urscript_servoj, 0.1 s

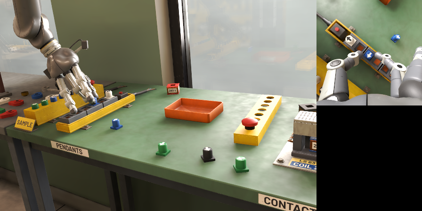R joints -36 52 14 113 115 -51 73, 482 267 72, 41 -32 -85, -54 -84 6, 33, tips 0 -30 176, 30 124 158, 0 26 178, -30 124 158. Torso joints 924. Base. Camera 97 -714 371, 51 79 -32, 82 -57 -10
servoj([-0.6354, 0.9056, 0.2513, 1.9793, 2.0075, -0.8859, 1.2655])
rq_move(200)
set_thumb([0.000, -0.030, 0.176])
set_index([0.030, 0.124, 0.158])
set_middle([0.000, 0.026, 0.178])
set_ring([-0.030, 0.124, 0.158])
set_torso([0.924])
set_base([0.000, 0.000, 0.0000])

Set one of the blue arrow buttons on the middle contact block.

servoj([-0.6310, 0.8890, 0.2554, 1.9883, 2.0185, -0.8893, 1.2548])
rq_move(198)
set_middle([0.000, 0.027, 0.178])
set_ring([-0.030, 0.123, 0.158])
